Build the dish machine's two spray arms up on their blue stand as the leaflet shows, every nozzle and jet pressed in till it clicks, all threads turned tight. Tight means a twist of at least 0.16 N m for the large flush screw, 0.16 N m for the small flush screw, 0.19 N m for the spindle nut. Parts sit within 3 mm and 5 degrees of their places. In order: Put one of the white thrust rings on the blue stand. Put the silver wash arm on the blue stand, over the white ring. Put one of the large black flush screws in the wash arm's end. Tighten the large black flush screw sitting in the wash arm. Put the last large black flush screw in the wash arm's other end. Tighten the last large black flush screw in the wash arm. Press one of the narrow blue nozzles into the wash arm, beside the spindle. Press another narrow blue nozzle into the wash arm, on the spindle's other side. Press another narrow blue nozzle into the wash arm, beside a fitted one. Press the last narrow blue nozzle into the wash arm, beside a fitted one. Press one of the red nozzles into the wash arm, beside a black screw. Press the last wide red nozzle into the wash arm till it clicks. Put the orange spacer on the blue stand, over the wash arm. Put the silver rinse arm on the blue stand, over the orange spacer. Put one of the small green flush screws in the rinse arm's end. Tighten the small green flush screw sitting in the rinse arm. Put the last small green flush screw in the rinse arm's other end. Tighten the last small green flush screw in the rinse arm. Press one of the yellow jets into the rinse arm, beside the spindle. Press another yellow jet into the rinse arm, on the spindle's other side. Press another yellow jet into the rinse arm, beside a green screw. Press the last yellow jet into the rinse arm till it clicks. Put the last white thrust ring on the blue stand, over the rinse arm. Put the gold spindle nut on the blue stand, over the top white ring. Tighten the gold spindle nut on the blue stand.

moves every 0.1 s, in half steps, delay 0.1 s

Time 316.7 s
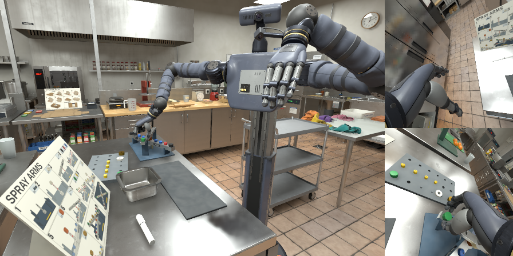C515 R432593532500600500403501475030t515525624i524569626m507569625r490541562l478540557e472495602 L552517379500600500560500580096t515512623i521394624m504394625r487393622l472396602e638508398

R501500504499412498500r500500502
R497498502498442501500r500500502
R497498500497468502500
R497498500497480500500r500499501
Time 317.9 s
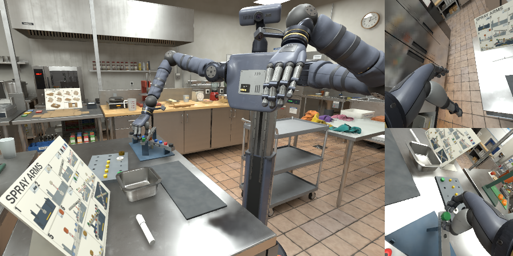C515 R432592532500600500456500410030t515524624i524569626m507569625r490540566l479540559e467479590 L552517379500600500560500580096t515512623i521394624m504394625r487393622l472396602e638508398

R502500499500452500500e471476437
R502502499500444500500
R501502502499438498500
R501500502500422497500
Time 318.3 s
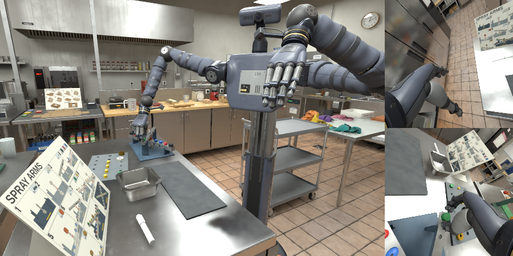C515 R432592532500600499496499400030t515524624i524569626m507569625r490540566l479540559e462476577 L552517379500600500560500580096t515512623i521394624m504394625r487393622l472396602e638508398

R503500500502404499500
R503500500500396500500
R501500502500406500500e474526438
R501500502500444500500
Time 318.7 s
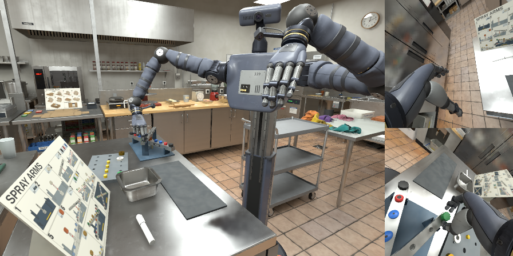C515 R432592532500600500558500418030t515524624i524569626m507569625r490540566l479540559e456480564 L552517379500600500560500580096t515512623i521394624m504394625r487393622l472396602e638508398

hold
hold
hold
hold
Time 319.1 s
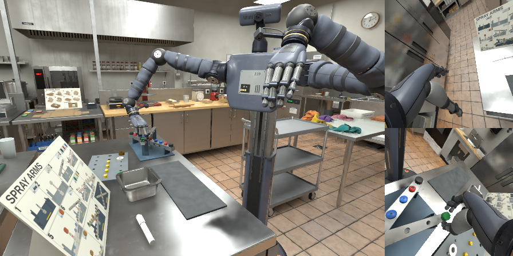C515 R432592532500600500570500428030t515524624i524569626m507569625r490540566l479540559e455481562 L552517379500600500560500580096t515512623i521394624m504394625r487393622l472396602e638508398

Rt500501500i500499500m500499500
Rt500505500i500494500m500495500
R500500500500502500500
R501500502500504500500t500505500i500495500m500495500
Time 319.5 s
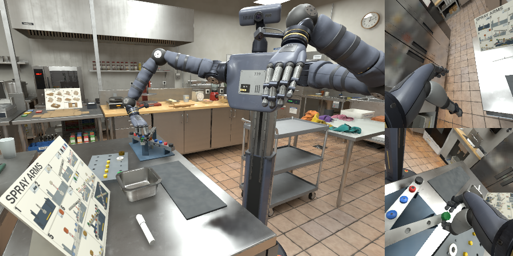C515 R432592532500600500569500428025t515526624i524566626m507567625r490540566l479540559e455481562 L552517379500600500560500580096t515512623i521394624m504394625r487393622l472396602e638508398

R501500502500506500500t500504499i500498499m499498499
R500500500500508500500t501513497i499494498m499495498r500500498l500500499
R500500500500516500500t502521493i498489496m499492496r500500497l500500497
R500498500500550500500t503521493i498488497m500492497l501500497
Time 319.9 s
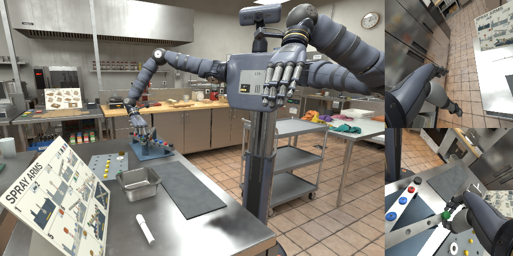C515 R432593532500600500565500424018t515530624i524564625m506562624r490540565l478540559e456481564 L552517379500600500560500580096t515512623i521394624m504394625r487393622l472396602e638508398

R500498497500584500500t503520493i498487496m500493497r500500497
R500498497500602500500t503517495i498489497m500495499r500500497l501501498
R500498497500600500500l500500498
R500498497500576500500t504516495i499491497m500496499r500500497l500500498
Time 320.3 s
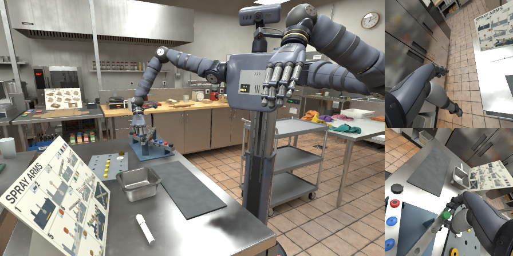C515 R432593533500600500500500400016t513530624i523563625m506560624r490540561l479540555e461476577 L552517380500600500560500580096t515512623i521394624m504394625r487393622l472396602e638508398

R500498497500552500500t504514496i499493498m500497499r500500497l500500498e519500538
R499500496498540501500t504512497i499494498m500498499l500501498
R499498496498536501500t504510497m500499499r500501498l500501498
R499498498501536502500t504509498i499495499m500501500r500501498l500501498
